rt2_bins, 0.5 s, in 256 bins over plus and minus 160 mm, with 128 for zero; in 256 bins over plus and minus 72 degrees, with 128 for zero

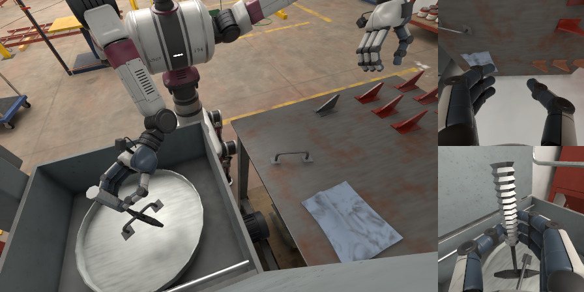R 697 -258 179, 75 -61 -25, -63 -78 2, 20, tips 0 -20 144, 23 17 146, 0 18 146, -23 18 146. L 600 530 303, 48 0 -88, 9 99 5, 54, tips 0 37 145, 23 -35 146, 0 -35 146, -23 -35 146. Camera 980 -55 616, -63 14 -76, 30 95 -8

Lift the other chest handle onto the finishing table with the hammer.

0 104 204 180 128 127 162 243 128 128 128 128 128 128 128 128 128 128 128 128 128 128 128 128 128 128 144 128 128 128 128 128 128 128 128 128 128 128 128
